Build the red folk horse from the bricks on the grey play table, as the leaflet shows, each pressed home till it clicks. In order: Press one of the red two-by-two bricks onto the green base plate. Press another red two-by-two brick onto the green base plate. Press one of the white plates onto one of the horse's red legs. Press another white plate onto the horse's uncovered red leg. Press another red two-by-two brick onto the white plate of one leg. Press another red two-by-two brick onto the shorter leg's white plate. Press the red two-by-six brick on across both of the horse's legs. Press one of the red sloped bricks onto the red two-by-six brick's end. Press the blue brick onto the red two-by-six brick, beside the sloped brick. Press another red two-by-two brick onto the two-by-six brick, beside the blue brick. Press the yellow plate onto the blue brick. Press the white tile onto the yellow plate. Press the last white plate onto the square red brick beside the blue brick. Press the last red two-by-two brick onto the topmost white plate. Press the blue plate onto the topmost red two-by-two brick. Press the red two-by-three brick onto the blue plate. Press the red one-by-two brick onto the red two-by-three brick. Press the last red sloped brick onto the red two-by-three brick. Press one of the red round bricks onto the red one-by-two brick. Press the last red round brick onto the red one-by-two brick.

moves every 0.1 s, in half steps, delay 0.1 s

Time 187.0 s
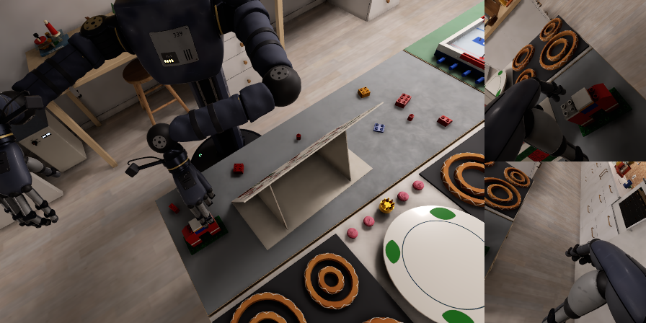C556 R371617317500600500530500404096t515488623i521606624m504606625r487607622l472604602e315612387 L437671328500600500450500586096t516512623i524395624m506396625r490460566l479461560e500616377

L502500502t499495501i500503501m501505500
L506492513500502500500t500488501i500509500m500512500e510492503
L512486527500506500500t500485501i500510500m500512500e521484505
L520480546500514500500t500488500i500509499m500512500
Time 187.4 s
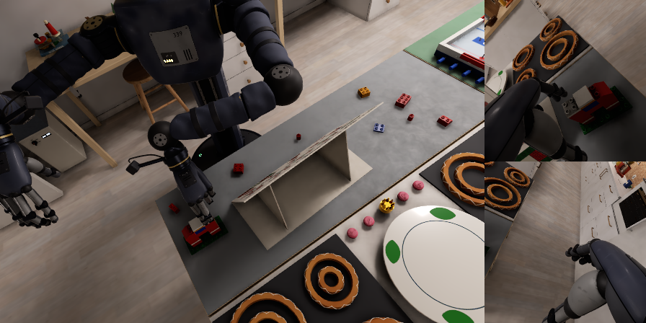C556 R371617317500600500530500404096t515488623i521606624m504606625r487607622l472604602e315612387 L438669331500600500452500588080t515501625i523406626m506405625r490460566l479461560e503614378

L523480563500520500500t500489500i500509499m500512500
L520488574500524500500t500494500i500511500m500512500
L519500578500526500500t500494500i500505500m500505500
L521516576502526500500t500496500i500505500m500504500e552504525
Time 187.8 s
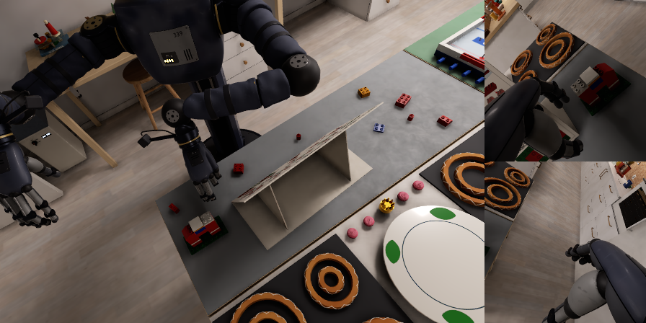C556 R371617317500600500530500404096t515488623i521606624m504606625r487607622l472604602e315612387 L442667346500600499468501595058t515491624i523417625m506418625r490460566l479461560e515613382

L524530573502526500500t500496500e548510528
L532540568502528500500m500503500r500500499l500500499e555514535
L539548563502528500500m500501500r500500501l500499500e560518542
L542550557500526500500t500497500i500502500m500502500r500500499e563520548
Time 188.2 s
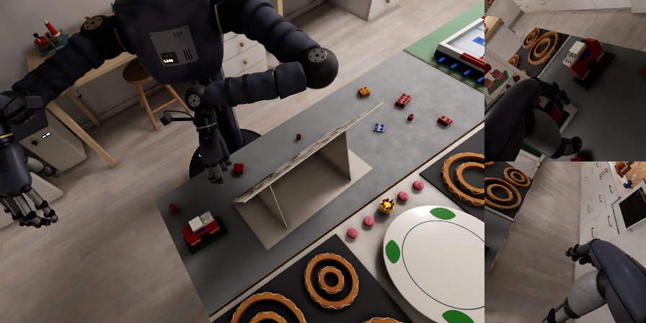C556 R371617317500600500530500404096t515488623i521606624m504606625r487607622l472604602e315612387 L449675361500600500488500599052t515487624i523419625m506420625r490460566l478461559e527616390

L539548551500526500500t499500500i500501500m500499500r500500501l500500501e559520550
L534542544500524500500m500499500e553514549
L530538538502520500500t500501500
L522530527500512500500
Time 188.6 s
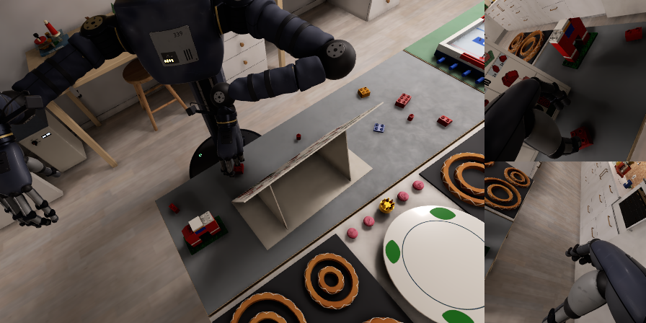C556 R371617317500600500530500404096t515488623i521606624m504606625r487607622l472604602e315612387 L458685372500600500507500600052t515487624i523420625m506420625r490460566l478461560e538619400

L515522518500506500500
L507510509
hold
L500500500
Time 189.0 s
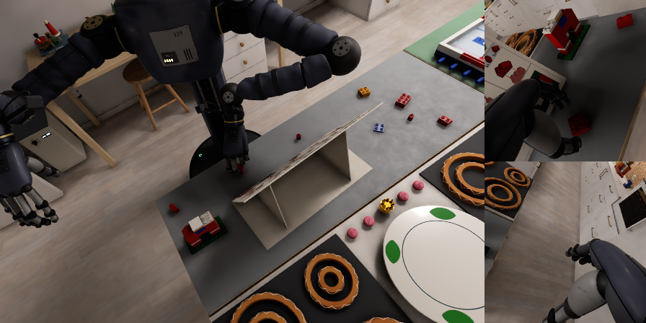C556 R371617317500600500530500404096t515488623i521606624m504606625r487607622l472604602e315612387 L459687374500600500509500600052t515487624i523420625m506420625r490460566l478461560e540621403

hold
L500502498500502500500t500496500i500504500m500504500
L500514498t500495500i500505500m500505500
L500526500t500495500i500505500m500505500
L500532500t500495500i500505500m500505500
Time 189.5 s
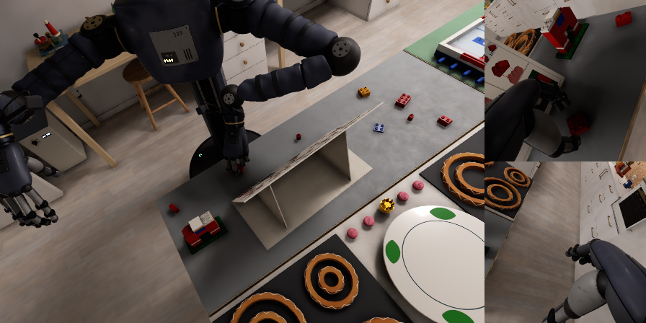C556 R371617317500600500530500404096t515488623i521606624m504606625r487607622l472604602e315612387 L459690374500600500510500600043t515482625i523425625m506424625r490460566l478461560e540623403

L500532500t500496500i500505500m500505500
L500522500t500496500i500505500m500505500
L500512500t500496500i500505500m500505500
Lt500496500i500505500m500505500
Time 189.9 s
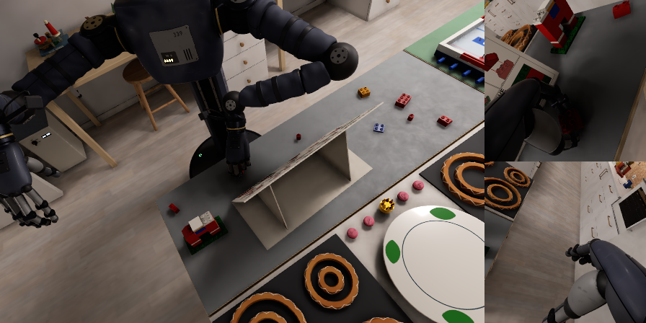C556 R371617317500600500530500404096t515488623i521606624m504606625r487607622l472604602e315612387 L459695374500600500509500600032t515478625i523431625m506430625r490460566l478461560e540626404

Lt500495500i500505500m500505500
Lt500500499i501500500m500506500
Lt500492498i500503499m500503498r500500499l501500499
Lt501484496i499506498m500505497r500500497l501500497
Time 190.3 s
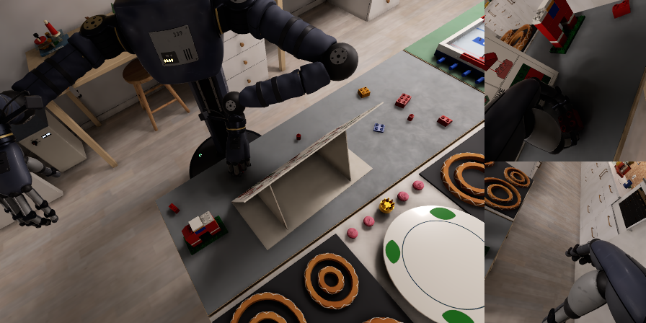C556 R371617317500600500530500404096t515488623i521606624m504606625r487607622l472604602e315612387 L459695374500600500509500600029t515477624i524433625m506434626r490460566l478461560e540626404

Lt502477494i499509497m500507496
Lt502480495m500509497r500500497l501500497
Li499510498r500500497l501499497
Lr500500497
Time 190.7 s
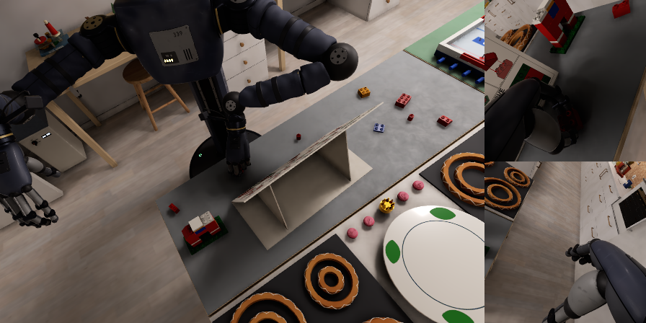C556 R371617317500600500530500404096t515488623i521606624m504606625r487607622l472604602e315612387 L459695374500600500509500600026t515475624i524434625m507433625r490460562l479460556e540626404

Lr500500497l500500498
Lr500500497l500500498
hold
L500494500r500499497l500499498
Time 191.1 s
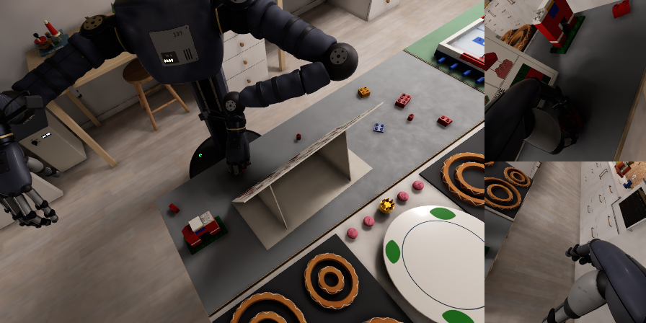C556 R371617317500600500530500404096t515488623i521606624m504606625r487607622l472604602e315612387 L459695374500600500509500600026t515475624i524434626m507433625r490460559l479460553e540626404

L499480496500498500500e499484494
L496462486500494500500e496474486
L487444463500488500500r499499499l500499499
L480434442500480500500
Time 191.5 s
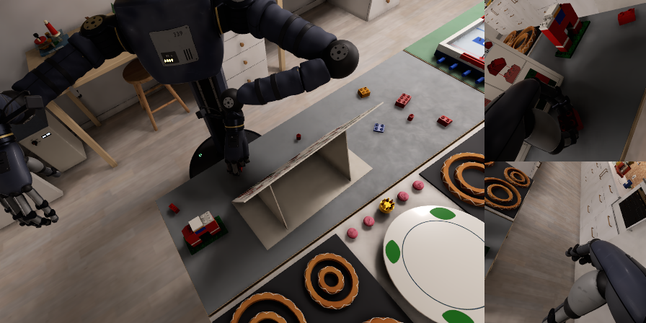C556 R371617317500600500530500404096t515488623i521606624m504606625r487607622l472604602e315612387 L457686368500600500503500600026t515475624i524434626m507433625r490459557l478459552e538621401

L476430431500476500500
L476430427500476500500r500498499e460464457
L475430425500476500500e456460458
L475430425498476500500e452462460
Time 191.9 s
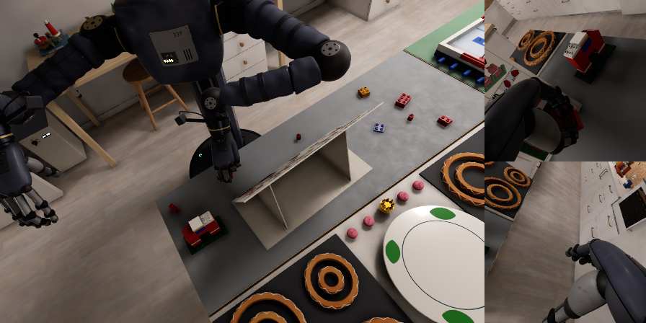C556 R371617317500600500530500404096t515488623i521606624m504606625r487607622l472604602e315612387 L452670352500600500484500599026t515475624i524434626m507433625r490457556l478459551e529613391

L473432423498476500500e450466462
L473434421498476500500e447470465
L472440417498476500500e441474466
L472452417498476500500e437474468
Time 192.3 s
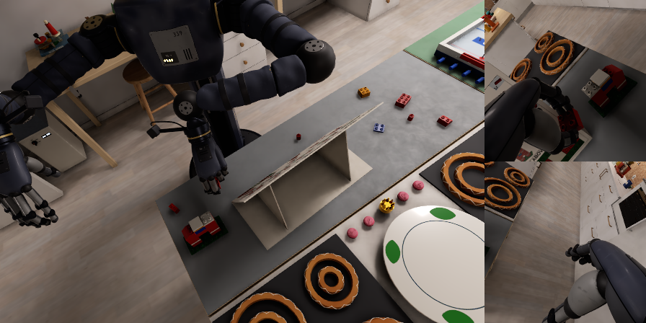C556 R371617317500600500530500404096t515488623i521606624m504606625r487607622l472604602e315611387 L447658336500600499469501595026t515475624i524434626m507433625r490457556l478459551e517607383

L473482423498478500500
L477512435498480500500
L484544458498480500500
L494566485498482500500
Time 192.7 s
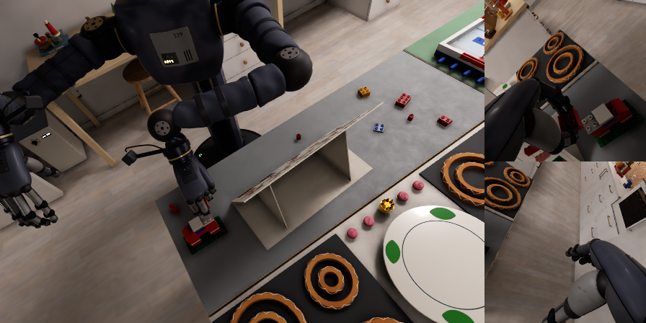C556 R371617317500600500530500404096t515488623i521606624m504606625r487607622l472604602e315612387 L441660322500600499454501589026t515475624i524434626m507433625r490457556l478459551e505608378

L498558498498488500500
L500536500498492502500
L500518500
L500508500500500500500
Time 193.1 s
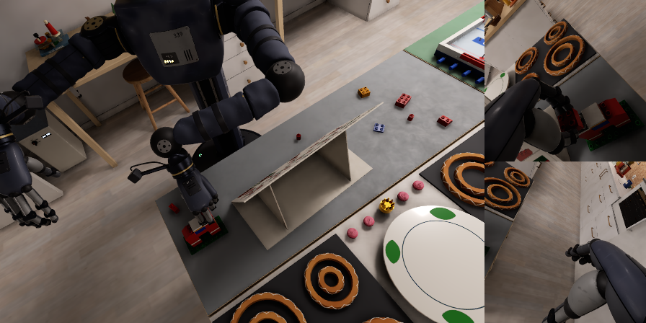C556 R371617317500600500530500404096t515488623i521606624m504606625r487607622l472604602e315612387 L441669322499600498448501585026t515475624i524434626m507433625r490457556l478459551e503613378

L500504502
hold
L500502500
hold
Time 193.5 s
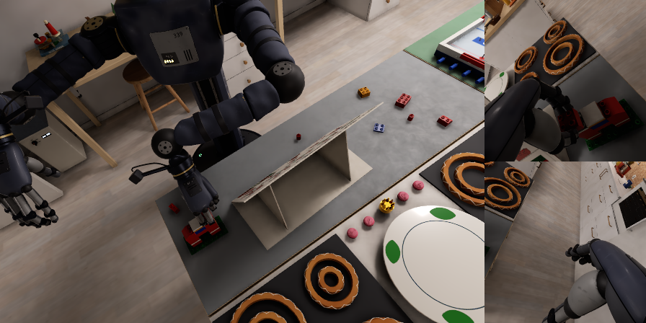C556 R371617317500600500530500404096t515488623i521606624m504606625r487607622l472604602e315612387 L441669322499600498448501585026t515475624i524434626m507433625r490457556l478459551e502614378

hold
hold
L498502500498500500500t504471490i498514495m499514494
L496502499t505466487i497517494m498517493
L496502499498500500500t505464486i497519494m498518493
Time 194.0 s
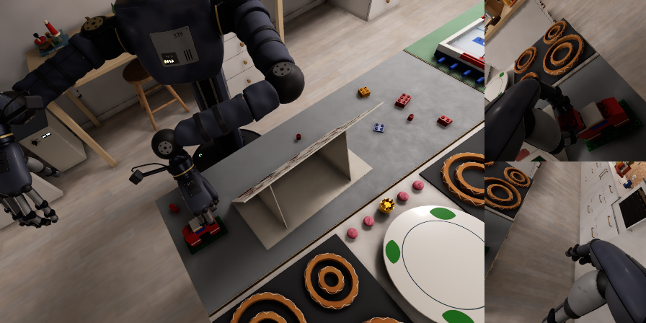C556 R371617317500600500530500404096t515488623i521606624m504606625r487607622l472604602e315612387 L441670322499600497448502585026t516475624i524434625m506434625r490457556l478459551e502614377

L498502500i497519494m499517493
L500504500i498519493
L502506500e500496500
L500508500
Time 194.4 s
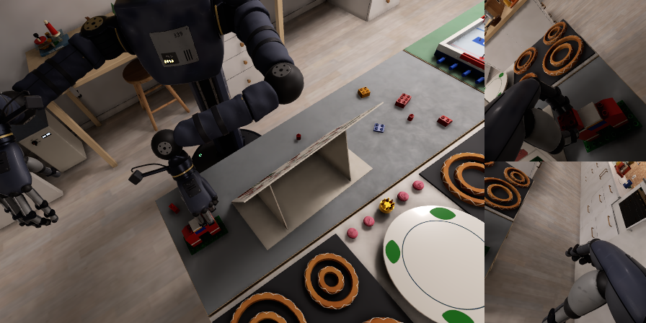C556 R371617317500600500530500404096t515488623i521606624m504606625r487607622l472604602e315612387 L440670322499600496448502585025t516475624i524434625m506435625r490457556l478459551e502614377

L500510500
L500516500500500500500t503464486
L500522500
L500530500502500502500
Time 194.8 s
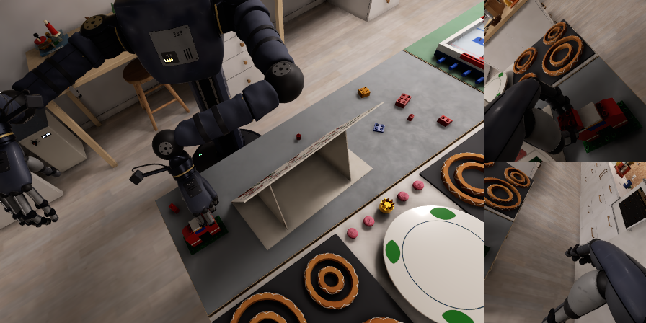C556 R371617317500600500530500404096t515488623i521606624m504606625r487607622l472604602e315612387 L440670322498600495448503585025t515475624i524434625m506434625r490457556l478459551e502614377

L500538500504500501500
L500538500
Lt504463485i498517494
L500528502
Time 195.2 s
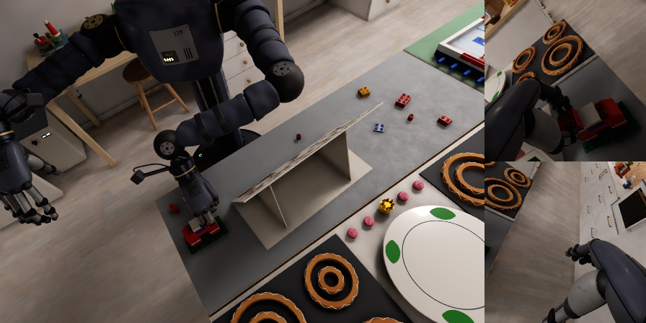C556 R371617318500600500530500404096t515488623i521606624m504606625r487607622l472604602e315612387 L440671321497600495447502585025t515475624i524435625m506435624r490457556l478459551e502615378

L500520502504502497500
L500518500
L500518500502500498500
hold
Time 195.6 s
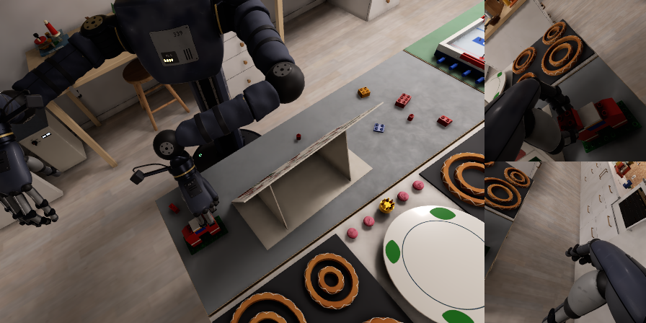C556 R371617317500600500530500404096t515488623i521606624m504606625r487607622l472604602e315612387 L440671322498600495448503585025t515475624i524434625m506434625r490457556l478459551e502615378

hold
L498510500505502493500
L498502500507504489500
L498500498505504489500
